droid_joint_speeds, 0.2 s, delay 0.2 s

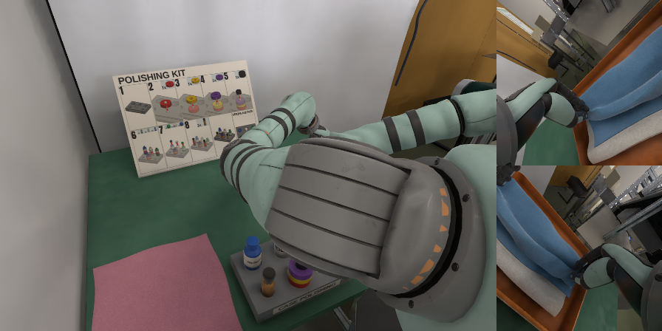R joints 100 0 -101 67 -141 114 -71, 464 71 44, 0 0 -100, 54 -84 0, 0, tips 15 38 102, 18 49 105, 3 43 104. L joints 59 35 -38 63 91 -69 -13, 639 154 51, 5 1 -100, -58 81 -2, 0, tips 9 -31 103, 17 -37 104, 3 -45 103. Torso joints 242. Base. Camera -118 295 532, 81 8 -58, 10 -99 0

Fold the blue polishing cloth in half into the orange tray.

[0.00, 0.00, 0.00, 0.00, 0.00, 0.00, 0.00, 1.00, 0.000, 0.000, 0.000, 0.000, 0.000, 0.000, 0.000, 0.000, 0.000, -0.01, 0.03, 0.00, 0.04, 0.01, -0.01, 0.02, 1.00, 0.000, 0.000, 0.000, 0.000, 0.000, 0.000, 0.000, 0.000, 0.000, 0.000, 0.000, 0.000, 0.00]
